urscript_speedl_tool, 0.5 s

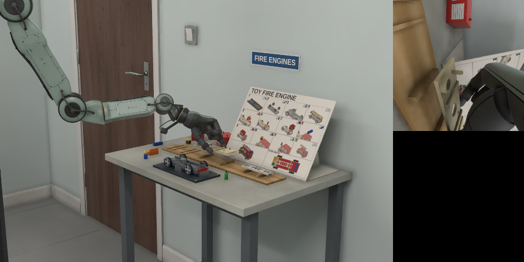R 74 586 2108, 50 64 -58, 76 -1 65, 31, tips 20 22 149, 20 91 150, 8 54 76, -13 51 67. Base. Camera 648, 0 24 97, 100 0 0

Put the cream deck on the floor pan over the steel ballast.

speedl(in_tool([-0.043, -0.148, -0.024, -0.01, 0.02, 0.01]), a=5)
rq_move(220)
set_thumb([0.000, 0.000, 0.000])
set_index([0.000, 0.000, 0.000])
set_middle([0.000, 0.000, 0.000])
set_ring([0.000, 0.000, 0.000])
set_base([0.000, 0.000, 0.000])
